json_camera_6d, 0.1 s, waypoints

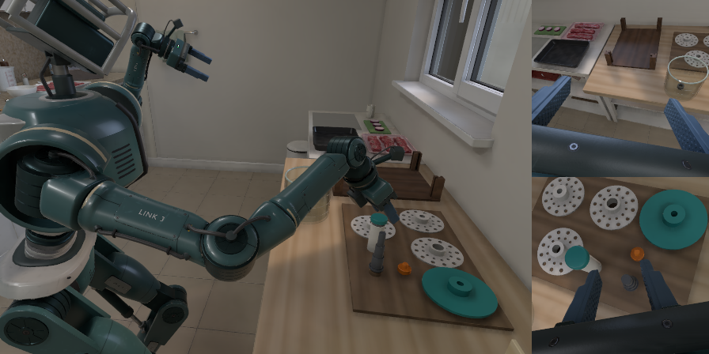R 276 80 767, 57 62 54, 36 40 -84, 46. L -197 -359 1097, 85 35 39, 4 70 -71, 110. Base. Camera 590, 1 -90 -43
{"right": {"position": [0.276, 0.080, 0.767], "rotation": [0.741, -0.671, -0.005, 0.359, 0.403, -0.842], "gripper": 0.046}, "left": {"position": [-0.197, -0.359, 1.097], "rotation": [0.521, -0.621, -0.586, 0.037, 0.702, -0.711], "gripper": 0.110}, "base": [0.000, 0.000, 0.000]}

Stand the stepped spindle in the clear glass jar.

{"right": {"position": [0.278, 0.093, 0.774], "rotation": [0.741, -0.672, -0.004, 0.361, 0.403, -0.841], "gripper": 0.040}, "left": {"position": [-0.197, -0.359, 1.097], "rotation": [0.521, -0.621, -0.586, 0.037, 0.702, -0.711], "gripper": 0.110}, "base": [0.000, 0.000, 0.001]}
